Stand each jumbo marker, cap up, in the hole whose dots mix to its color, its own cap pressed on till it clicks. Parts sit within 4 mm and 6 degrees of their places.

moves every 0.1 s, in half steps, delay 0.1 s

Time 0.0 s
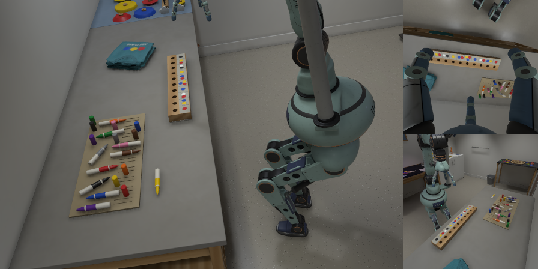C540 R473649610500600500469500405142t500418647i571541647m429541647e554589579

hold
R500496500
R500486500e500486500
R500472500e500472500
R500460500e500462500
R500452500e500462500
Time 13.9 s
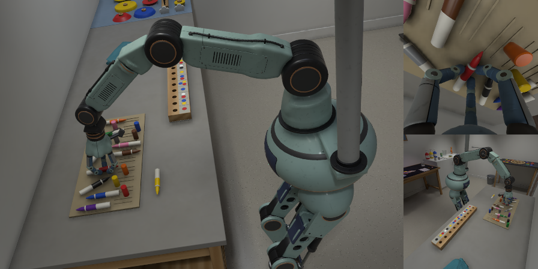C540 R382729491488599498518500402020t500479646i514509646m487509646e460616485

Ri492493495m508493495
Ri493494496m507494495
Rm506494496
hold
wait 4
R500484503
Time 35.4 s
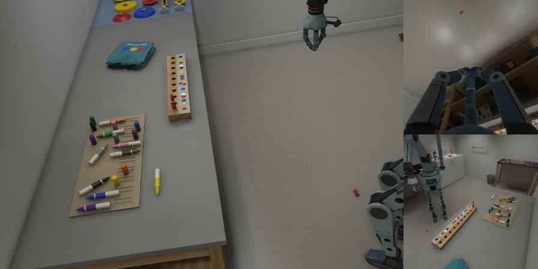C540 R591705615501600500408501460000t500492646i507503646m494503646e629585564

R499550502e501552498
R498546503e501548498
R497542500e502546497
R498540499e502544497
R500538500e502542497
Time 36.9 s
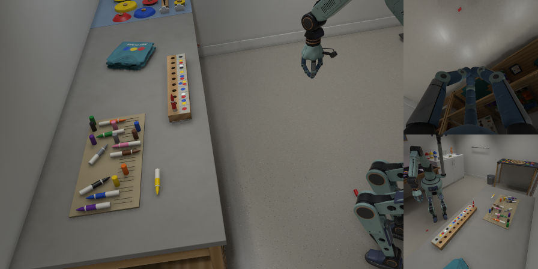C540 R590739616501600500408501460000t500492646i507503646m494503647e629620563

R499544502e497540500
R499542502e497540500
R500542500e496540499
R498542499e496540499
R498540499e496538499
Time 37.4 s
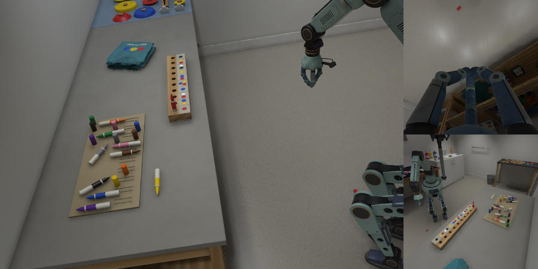C540 R590751616501600500408501460000t500492646i507503646m494503647e628631563

R500540500e496538499
R500538500e498538499
R500540500e496538499
R500538500e496536499
R500538500e496536499
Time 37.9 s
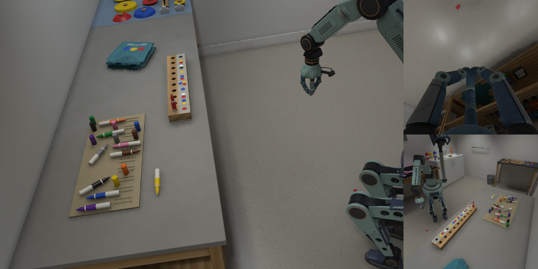C540 R590761616501600500408501460000t500492646i507503646m494503647e627641563

R500540500e497536500
R500536500e498532499
R500528500e500526497
R500520500e500518500
R503514500e500510500
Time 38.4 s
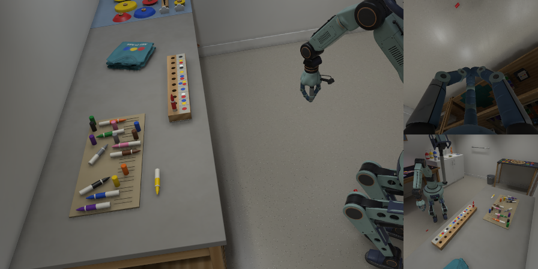C540 R590770616501600500408501460000t500492646i507503646m494503647e626649563

R503508500
R500504500
hold
hold
R503504500
R511522498499506502500t500501499i498499498m502499498
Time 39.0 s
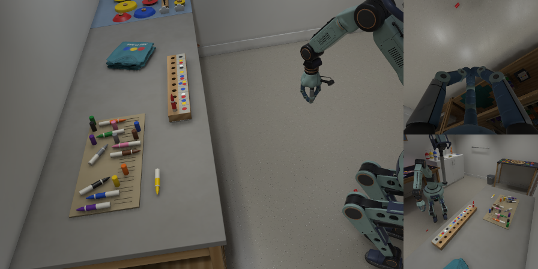C540 R590771616501600500408501460000t500492646i507503646m494503647e626650563

R522546497496514505500t500491500i507504500m493505500
R536576494494520505500t500482500i515509500m483510500
R550596492494524505500t500481501i517510501m482511501
R558608492495526504500t500488500m487508500
R560608492496526502500i506504500
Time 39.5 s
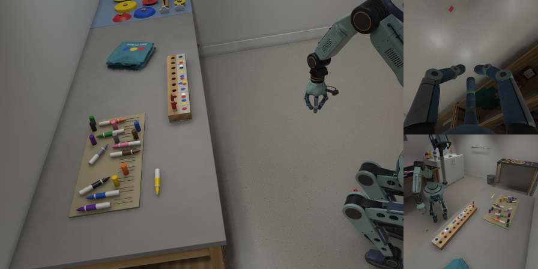C540 R599789614497600496403496475033t500474647i521511647m479512647e625658572

R559608491496528502500t500499500m498501500
R558604492496528499500
R560606492496528499500t500501500m500499500
R559606491497526498500t500501500
R557606490498526496500
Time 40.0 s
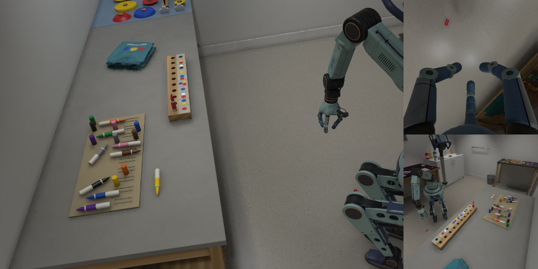C540 R615818612495600492400495501039t500472646i524514646m476514647e624677587

R557606490498528496500m501500500
R557606490496528495500
R559608491496528495500
R556608491498526496500
R554604490499526494500
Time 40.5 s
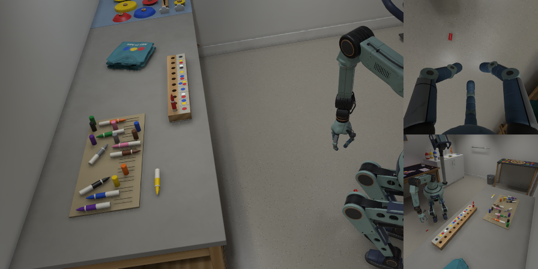C540 R630847609497599490403500526039t500473646i524514646m476514647e628702599

R554606490499526494500
R554608490501528496500
R554606490502528497500
R553606489502526497500
R550608489504526498500
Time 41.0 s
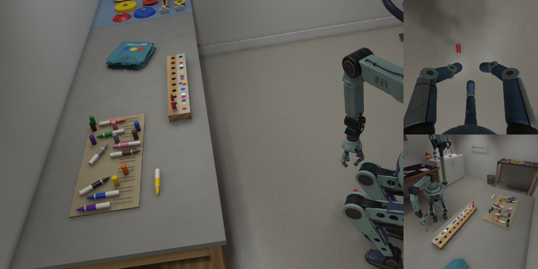C540 R645876606498599490413504549039t500473646i524514646m476514647e637731603

R548612488506528499500
R543612489507528500500
R540612489507526500500
R529604491510526500500
R518592493512526501500
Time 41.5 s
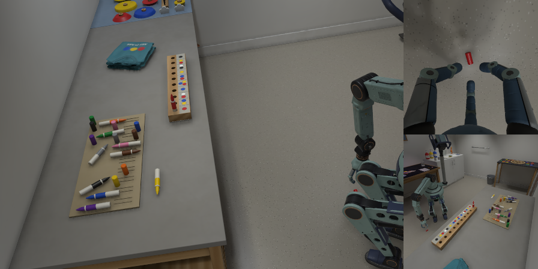C540 R657906602497600494428502570039t500473646i524514646m476514647e648760597

R507570498510520500500
R500546500507514500500
R498522503
R498508503503502500500
hold
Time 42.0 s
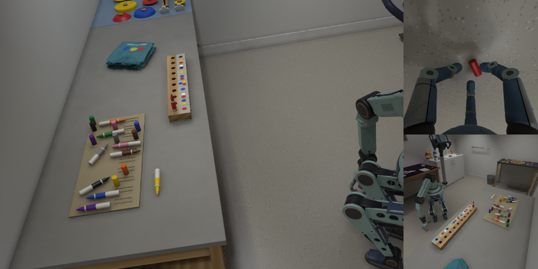C540 R659919601496600501439497579039t500473646i524514646m476514647e650771591

hold
hold
hold
hold
R500504503500504500500
R501508506500508500500
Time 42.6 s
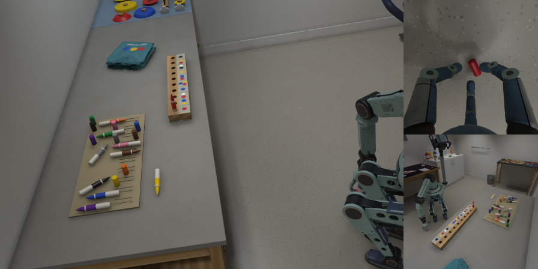C540 R659920602497600502439497579039t500473646i524514646m476514647e650771591

R501510506502510501500
R500510503502510501500
R499512504500510500500
R499512504500510500500
R499512504
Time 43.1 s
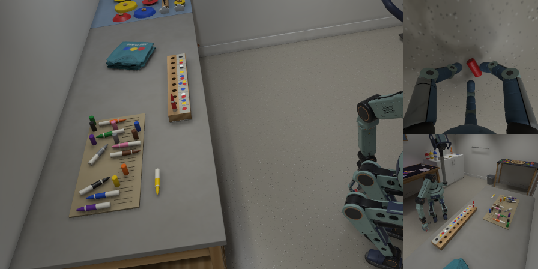C540 R659922603496600502447496585039t500473646i524514646m476514647e651774589

R500512503499502502500
R500512500
R500512500500500500500
R499512502
R500512500
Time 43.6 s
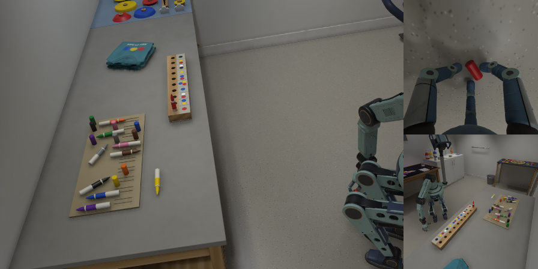C540 R659926603496600502448496585039t500473646i524514646m476514647e653778586

R499510502
R500512500
R500500500
hold
hold
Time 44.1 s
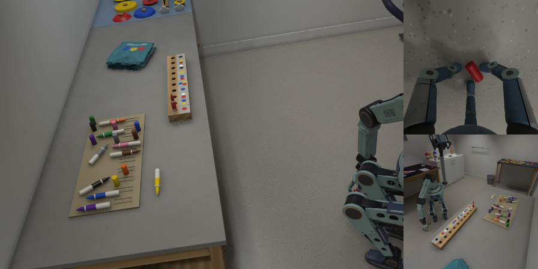C540 R659926603496600502448497585039t500473646i524514646m476514647e653779586

hold
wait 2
Rt500504500i496498500m504497500
hold
R499502502t500505500i496498500m504497500
Rt500505500i496498500m505498500
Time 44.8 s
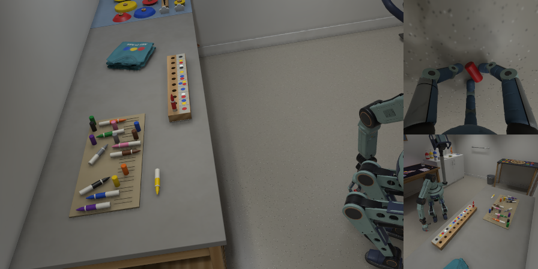C540 R659927603496600502448496585031t500476646i521512646m480511647e653779586

Ri496498500m505498500
Rt500505500i496498500m505498500
Rt500506500i501500500m501500500
Rt500503499i497498499m503499499
Rt500506497i493496496m507496496
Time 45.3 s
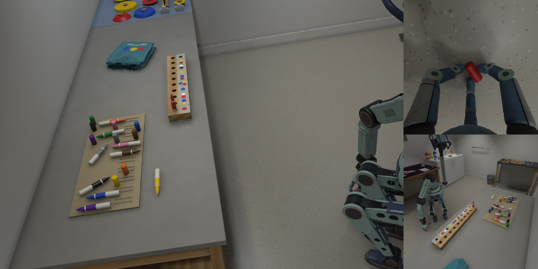C540 R659926603496600502448497585026t500479647i520511647m483510647e653779586

Rt500508495i488493494m511494494
Rt500508496i486492494m512494494
R500502500
Ri487492494m508500498
Rt500503499m506503499
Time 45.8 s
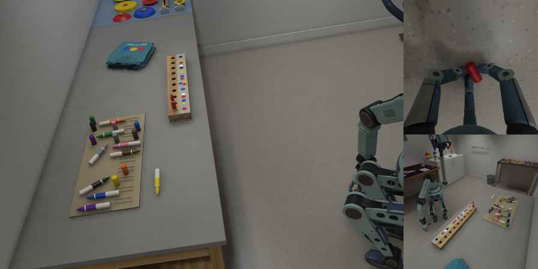C540 R659927603496600502448496585016t500485644i519511647m489502643e653779585

hold
hold
Rm507504498
hold
hold
Ri487491493m507505498
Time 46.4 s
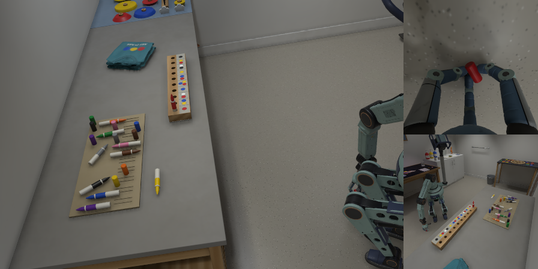C540 R659927603496600502448496585016t500485644i519511647m489502644e653779585

hold
hold
R500484500497502500500
R499462502494504501500t500502499i487490493m507506498
R495438511490510507500
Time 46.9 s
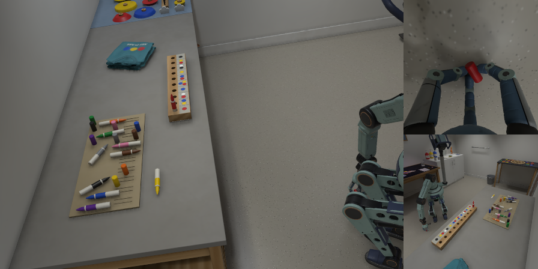C540 R659924603496600501449497586016t500485644i520511647m489503643e652775588

R493416517484518518500
R487394525481526526500t500503499i486493494m506499498
R482382531479532529500
R479376539478532533500
R477372542477532535500
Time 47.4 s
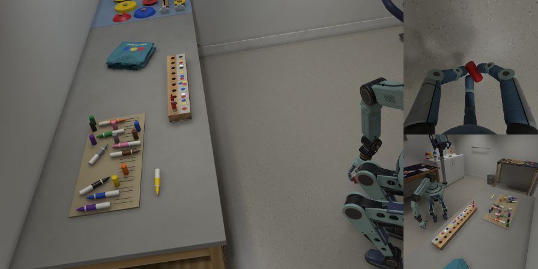C540 R655898610475596490468502595016t500485644i520511647m489502643e659751604

R475376544476532532500i487492494
R474378546476532532500m506502498
R474378546475532534500i487491494
R474376546475532534500
R475380544475532534500
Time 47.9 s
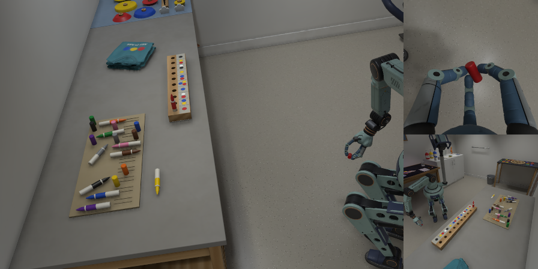C540 R647865622443581484495515599016t500485644i520511647m490502643e667730610

R475378544474530536500m507503498
R477378542472530534500
R476378540472530534500i487491494
R477374538472528534500m506503498
R480374535472528534500
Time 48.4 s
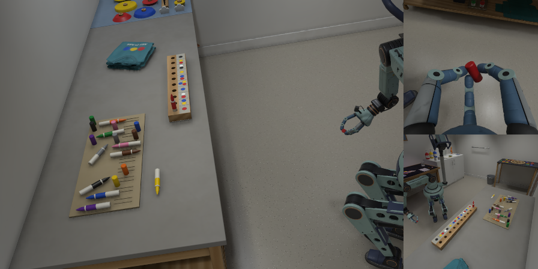C540 R640831633418556488513539591016t500485644i520511647m490502643e673715610

R481372533472528534500
R483372530471528536500
R484370525471528536500m506504499
R486370522471528536500
R490368517471526536500
